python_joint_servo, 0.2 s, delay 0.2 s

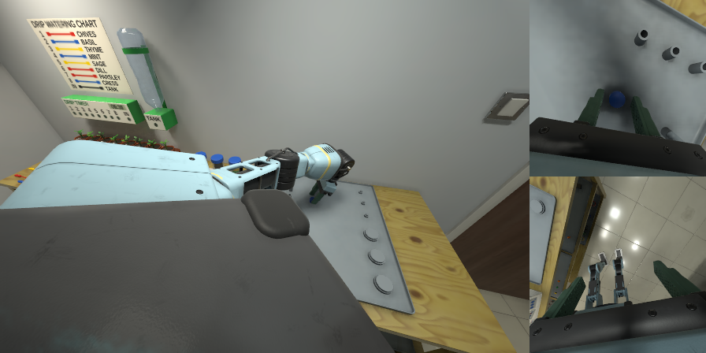R joints 105 39 -56 131 -71 116 -85, 325 -168 348, 0 0 -100, 0 -100 0, 110. L joints 87 35 -75 33 -111 93 -28, 542 497 33, -31 14 -94, 43 90 0, 44. Torso joints 461. Base. Head 66 39. Camera 115 78 608, 32 71 -63, 91 -41 0
right.servo_j([1.837, 0.682, -0.976, 2.280, -1.246, 2.017, -1.488])
right.gripper.move(0.110)
left.servo_j([1.511, 0.614, -1.305, 0.573, -1.936, 1.621, -0.484])
left.gripper.move(0.044)
torso.move(0.461)
base.move(0.000, 0.000, 0.000)
head.move(1.151, 0.686)

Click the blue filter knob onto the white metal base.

left.servo_j([1.502, 0.588, -1.308, 0.521, -1.938, 1.595, -0.504])
